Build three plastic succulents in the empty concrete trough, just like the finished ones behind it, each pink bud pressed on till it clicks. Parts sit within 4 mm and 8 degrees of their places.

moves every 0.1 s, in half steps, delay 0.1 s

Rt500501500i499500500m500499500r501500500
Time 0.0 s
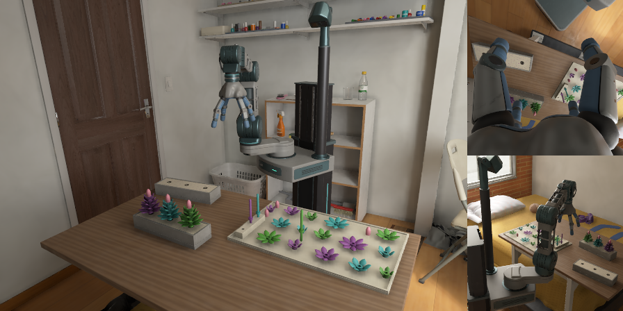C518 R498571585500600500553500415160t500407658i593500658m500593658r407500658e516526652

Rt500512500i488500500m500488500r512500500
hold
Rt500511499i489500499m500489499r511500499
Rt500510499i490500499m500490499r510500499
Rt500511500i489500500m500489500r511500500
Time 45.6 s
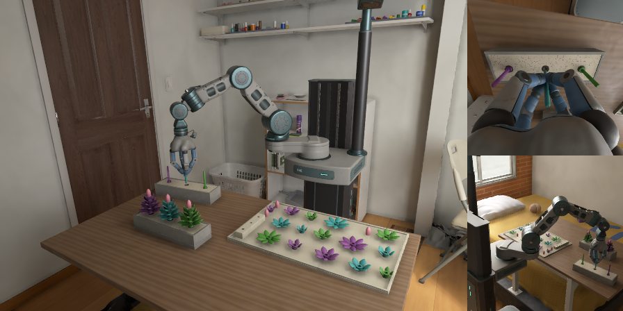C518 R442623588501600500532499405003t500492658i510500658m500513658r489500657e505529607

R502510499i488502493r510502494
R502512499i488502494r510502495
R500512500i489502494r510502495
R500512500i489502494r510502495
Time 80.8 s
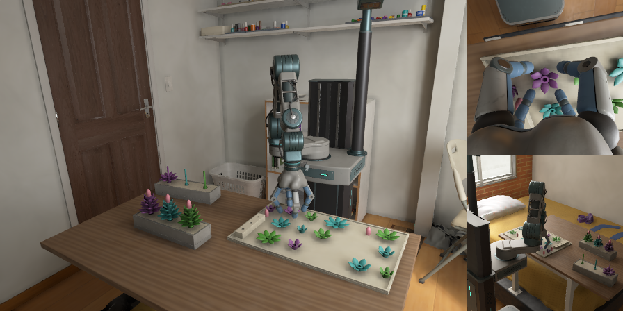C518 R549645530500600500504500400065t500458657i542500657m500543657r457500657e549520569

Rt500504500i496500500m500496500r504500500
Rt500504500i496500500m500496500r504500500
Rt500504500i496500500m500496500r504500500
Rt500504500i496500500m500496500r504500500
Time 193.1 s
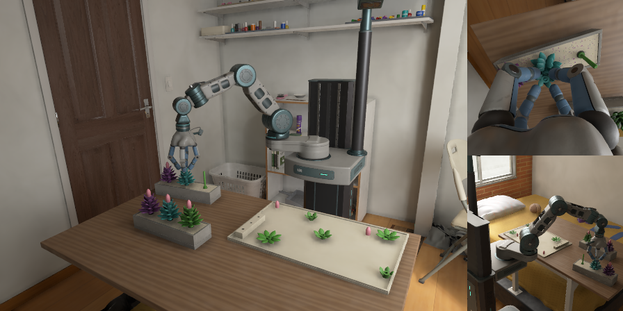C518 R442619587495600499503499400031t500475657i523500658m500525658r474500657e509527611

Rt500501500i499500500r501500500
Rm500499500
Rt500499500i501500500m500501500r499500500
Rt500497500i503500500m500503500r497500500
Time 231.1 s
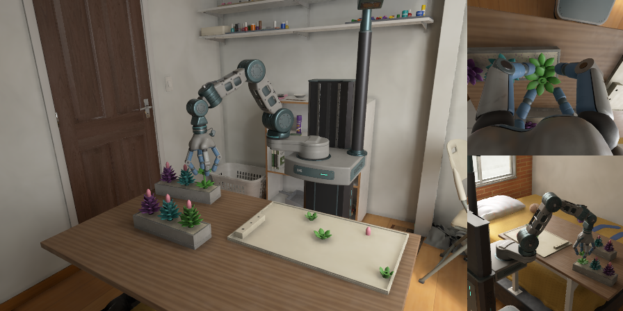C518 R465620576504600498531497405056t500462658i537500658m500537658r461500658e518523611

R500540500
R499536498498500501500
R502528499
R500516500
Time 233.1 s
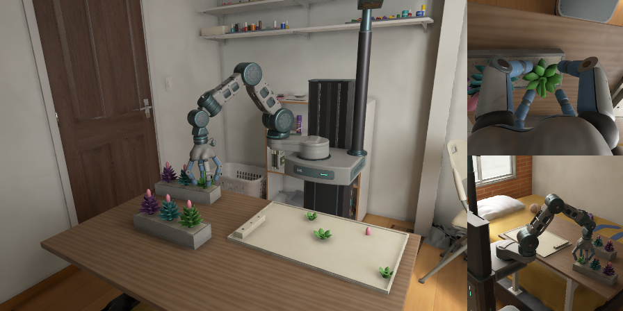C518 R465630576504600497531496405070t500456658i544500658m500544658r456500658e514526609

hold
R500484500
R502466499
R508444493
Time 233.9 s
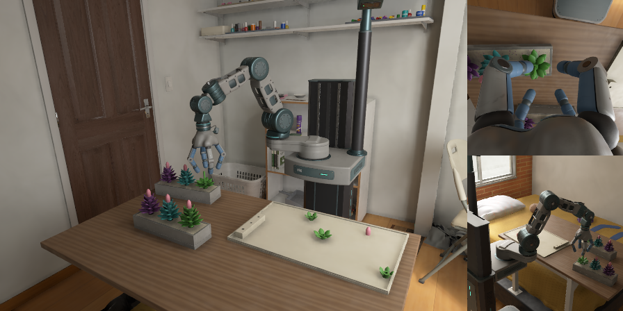C518 R470615572503600498531497405066t500457657i543500657m500543658r457500658e522521610

R578486431500502500500
R581502429
R581508429500502500500
R581514429
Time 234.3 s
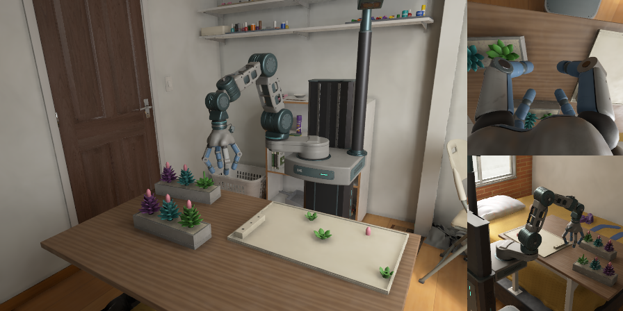C518 R488612556503600498530497405066t500458658i543500658m500542658r458500658e530517606

R581518429500502500500e514502469
R581522429
R581522431
R580522430500502500500
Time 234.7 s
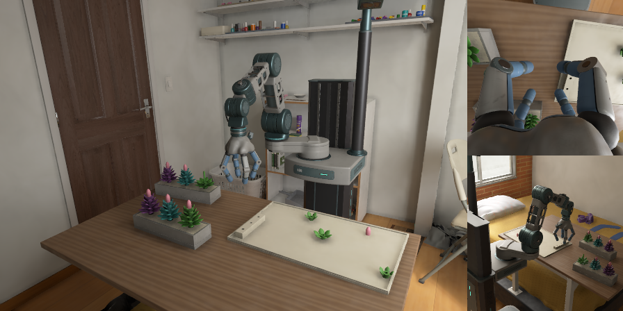C518 R505616541502600499529498404066t500458658i543500658m500542658r458500658e534517599

R580520427
R580520430
R580522430500500500500
R580522430500502500500
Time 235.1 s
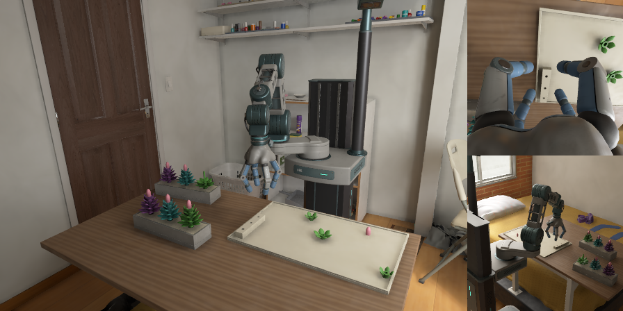C518 R523621526502600499528499404066t500458658i543500658m500542658r458500658e538518588

R581520429
R581520429
R580522430501502502500
R580522430e531526434
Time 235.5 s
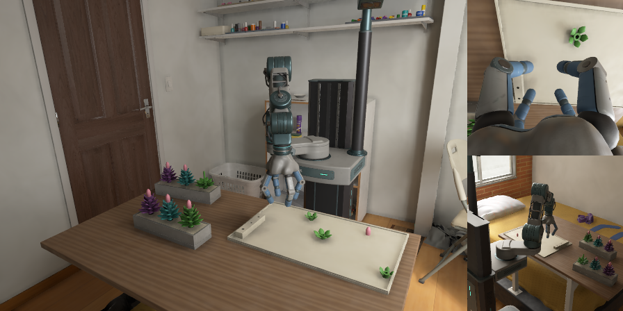C518 R540625511501600499526499404066t500458658i543500658m500542658r458500658e543521573

R580522430
R579524432498500501500
R576530432498502501500
R564536443
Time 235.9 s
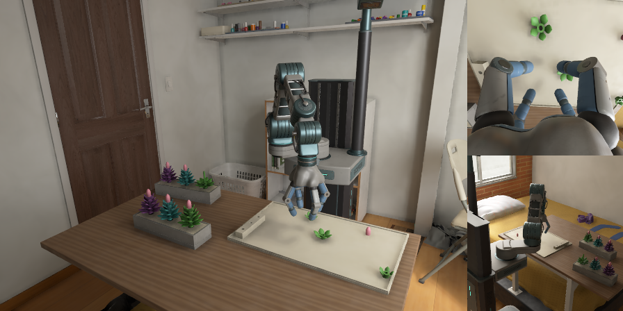C518 R558631496500600500525500403066t500458658i543500658m500542658r458500658e551526558

R547538457
R529536474
R514530488
R504516495
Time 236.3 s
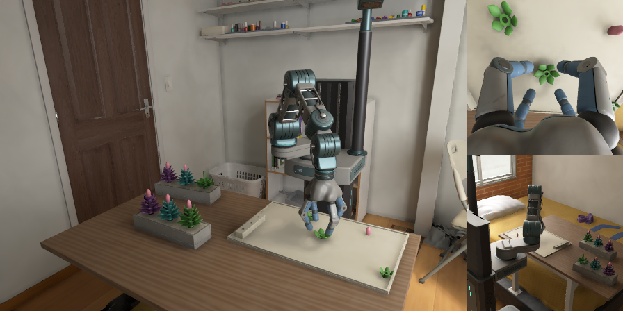C518 R567639487500600500525500403066t500458658i543500658m500542658r458500658e557532547

hold
R500500500
hold
hold
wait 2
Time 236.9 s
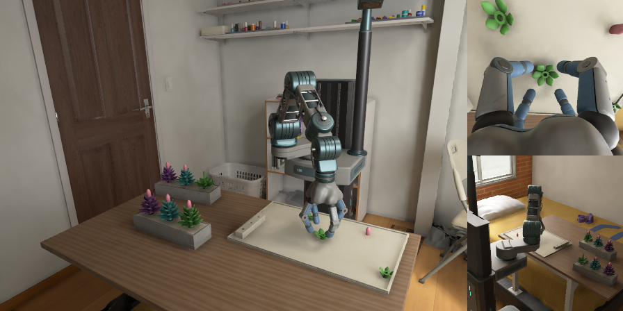C518 R567640487500600500525500403066t500458658i543500658m500542658r458500658e558533546

hold
R500508500
R501514502501500502500
R501518502
R500520500
R498518501
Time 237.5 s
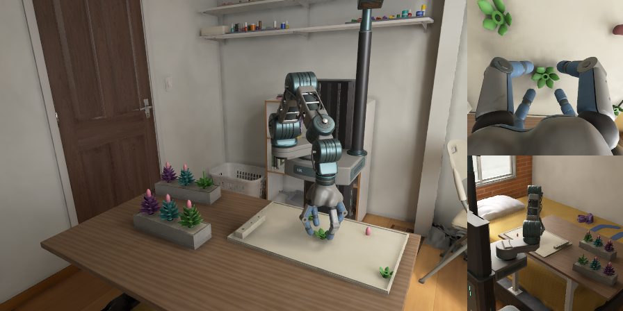C518 R567643487499600500525500403066t500458658i543500658m500542658r458500658e558534545

R500512500
R500506500
hold
hold
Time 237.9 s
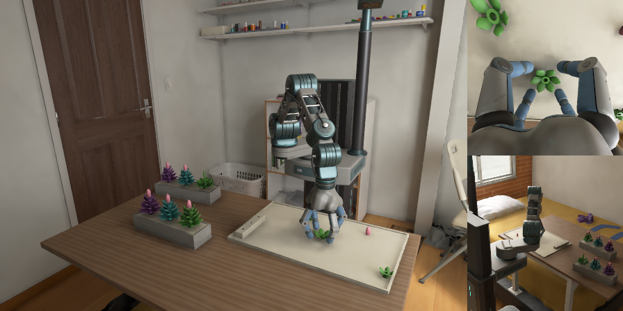C518 R567645487499600500525500403066t500458658i543500658m500542658r458500658e559536543

Rt500506500i494500500m500494500r506500500
hold
Rt500506500i494500500m500494500r506500500
Rt500506500i494500500m500493500r507500500
Rt500506500i494500500m500494500r506500500
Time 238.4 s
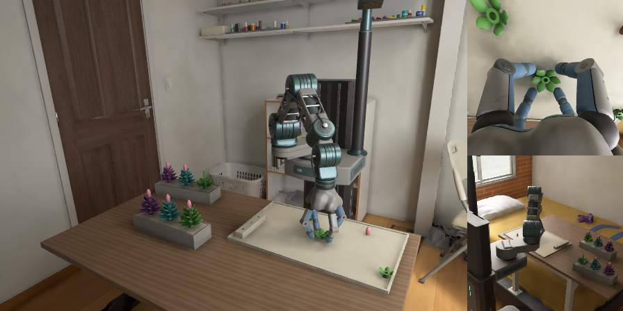C518 R567645487499600500525500403055t500463658i538500658m500537658r463500658e559536543

Rt500503500i494500500m500497500r507500500
Rt500502499i497500499m500496498r504500498
Rr503500498
hold
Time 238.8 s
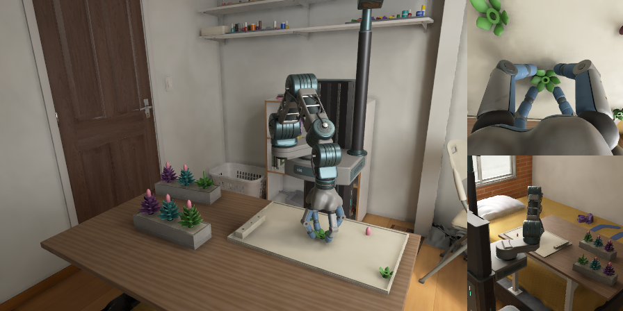C518 R567645487499600500525500403050t500466658i535500659m500535659r466500659e559536543

hold
hold
R500484500
R497466502
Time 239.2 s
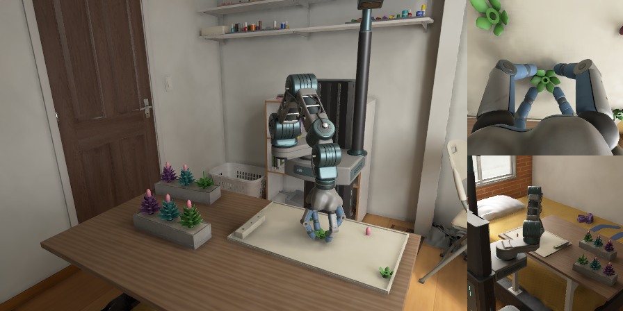C518 R567645487499600500525500403050t500466658i536500658m500535658r465500658e559536543

R484450516
R465442531500502500500
R442450551
R425464566502502499500
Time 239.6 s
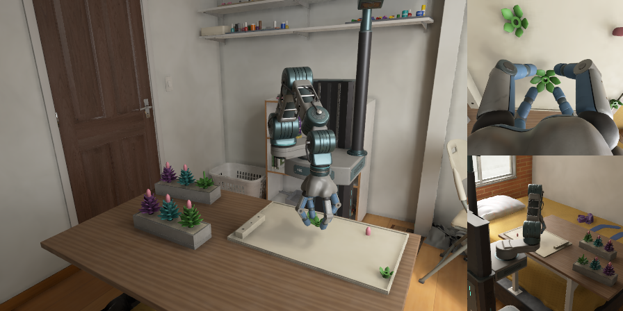C518 R562634492499600499524500403050t500466658i536500658m500535658r465500658e556530550

R419474571502502499500
R417478572
R417480572501502502500
R415480573501504502500e466486570
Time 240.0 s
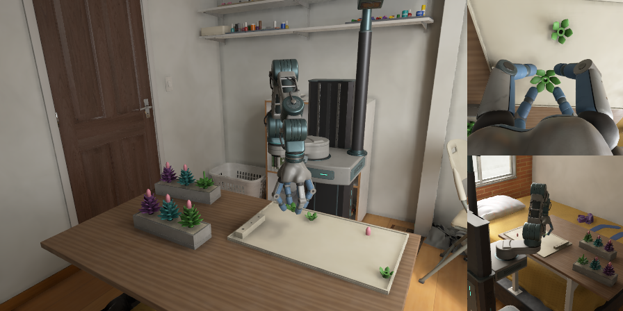C518 R544629507500600500523500403050t500466658i536500658m500535658r465500658e547523565

R418480574
R418480574
R417480572503502501500
R417480572
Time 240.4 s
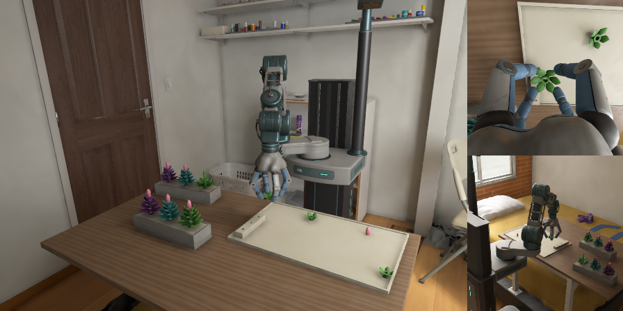C518 R526624523499600500522500402050t500466658i536500658m500535658r465500658e540520580

R417480572500504500500
R417480572
R415480573501502502500
R417480572
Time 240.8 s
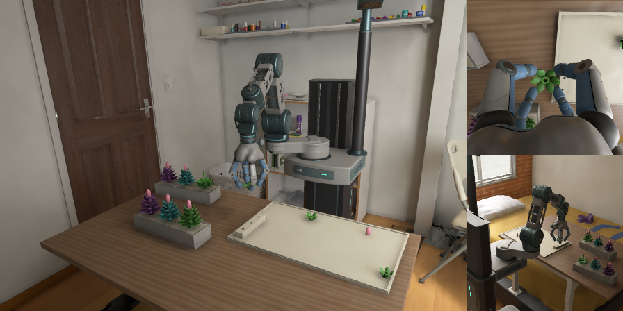C518 R508620539499600500520500402050t500466658i536500658m500535658r465500658e536518593

R417480572503502501500
R417480572
R417480572501504502500
R418480574
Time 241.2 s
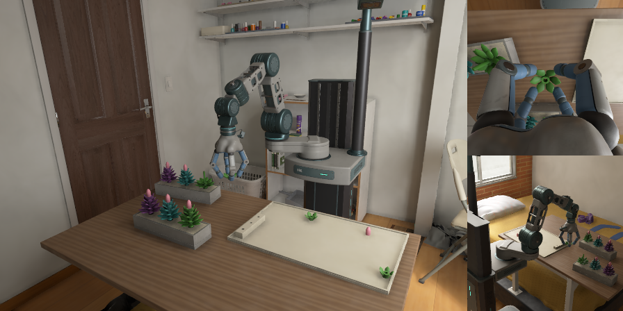C518 R490616554499600501519501402050t500466658i536500658m500535658r465500658e532517602

R418480574e476510534
R418482570500502500500
R428488564
R438494553501502502500
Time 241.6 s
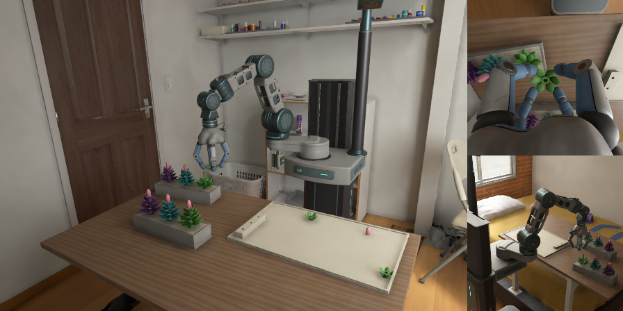C518 R472612570499600500517501401050t500466658i536500658m500535658r465500658e527519609

R458506535501502502500
R475514521
R489512509
hold
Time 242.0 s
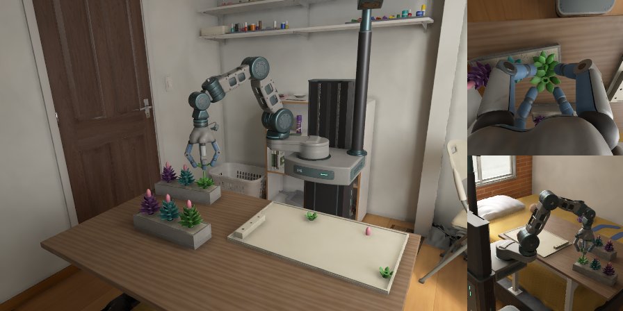C518 R464613577499600501516501401050t500466658i536500658m500535658r465500658e522521611

hold
hold
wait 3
R502502499
R502506499
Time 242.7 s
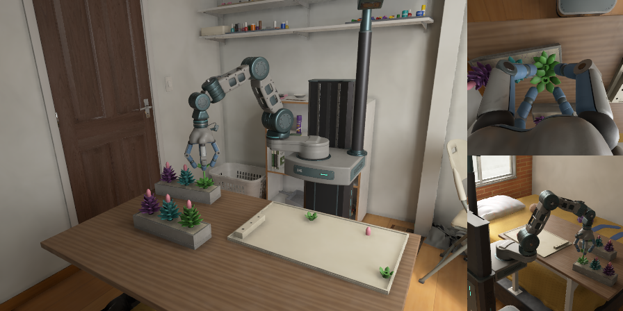C518 R464613577498600501516501401050t500466658i536500658m500535658r465500658e522521611

R501510497
R500512500
R500512500
R500512500
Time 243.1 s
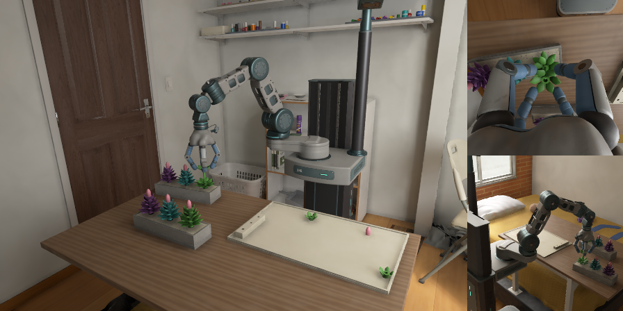C518 R464615577498600501516501401050t500466658i536500658m500535658r465500658e522521610

R500514500
R502518499
R502524499
R500528500
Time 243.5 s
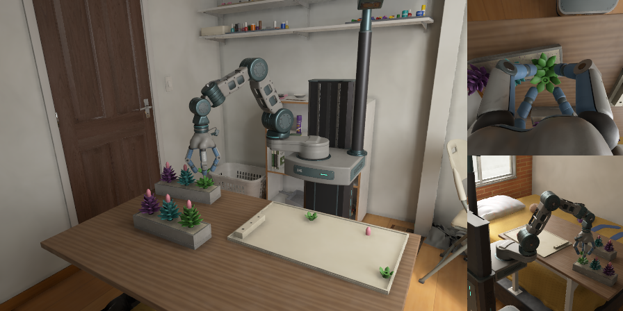C518 R464619577498600501516501401050t500466658i536500658m500535658r465500658e520522610

R500530500
R500528500
R500520500
R500512500
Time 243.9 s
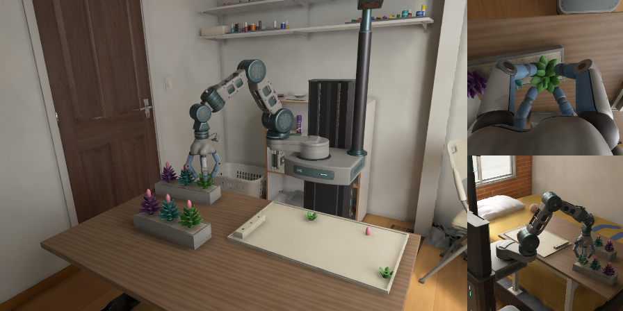C518 R464625577498600501516501401050t500466658i536500658m500535658r465500658e518523608

R500506500
R500504500m500498499r502500499
Rt500501500i499500500m500499500r501500500
Rt500499500i501500500m500501500r499500500
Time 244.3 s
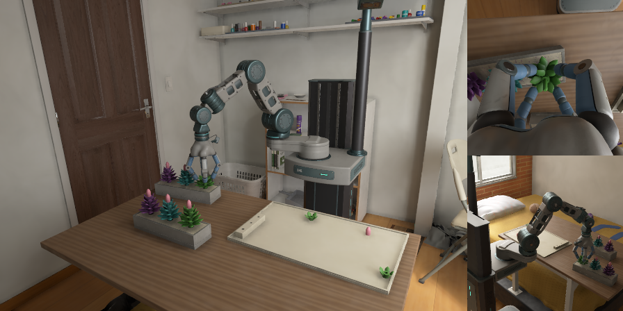C518 R464627577498600501516501401050t500466658i536500658m500535658r465500658e518524608

Rt500496500i504500500m500503500r497500500
Rt500494500i506500500m500505500r495500500
Rt500494500m500506500r494500500
Rt500497500i503500500m500503500r496500500
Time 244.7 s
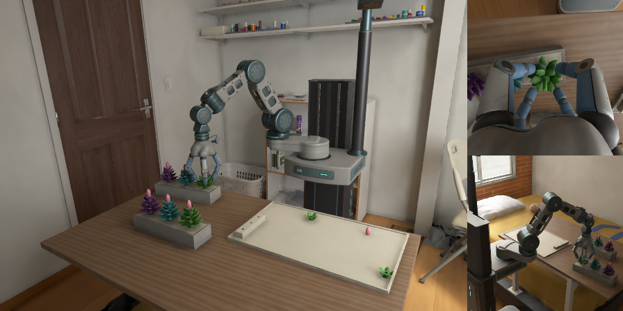C518 R464627577498600501516501401059t500461658i540500658m500539658r462500658e518524608

hold
Ri500500499
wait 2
R500484500
R503468498t500504499i496500500m500496499r504500499
R519454489502498499500t500503499i498500500
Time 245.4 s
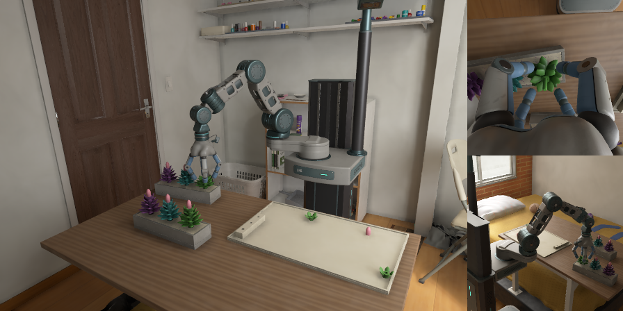C518 R464625577498600501516501401063t500459658i541500657m500541658r459500658e518523608

R538450478502496499500t500503500i497500501m500497500r503500500
R563462464502492499500t500502500i499500500m500498500r502500500
R582480454501490497500t500499500m500501500r499500500
R591498446501488497500t500501500i499500500m500500501r501500500
